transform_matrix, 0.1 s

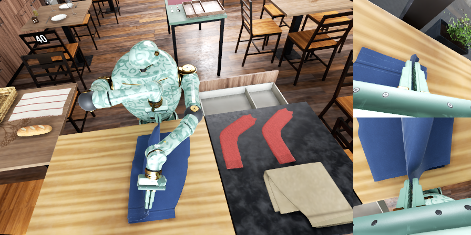R 398 51 955, 0 -4 -100, 0 -100 4, 5. L 807 -17 897, 67 -28 -69, 1 -92 38, 5. Base. Camera 1152 144 1780, -68 0 -74, 10 99 -9
right matrix: 1.000 0.003 0.005 0.398 0.003 -0.999 -0.037 0.051 0.005 0.037 -0.999 0.955; gripper: 0.005
left matrix: 0.745 0.013 0.667 0.807 0.262 -0.925 -0.276 -0.017 0.613 0.380 -0.693 0.897; gripper: 0.005
base: 0.000 0.000 0.000

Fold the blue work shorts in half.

right matrix: 1.000 0.003 -0.001 0.398 0.003 -0.999 -0.049 0.074 -0.001 0.049 -0.999 0.939; gripper: 0.003
left matrix: 0.740 0.010 0.672 0.807 0.270 -0.920 -0.283 -0.007 0.616 0.391 -0.684 0.889; gripper: 0.002
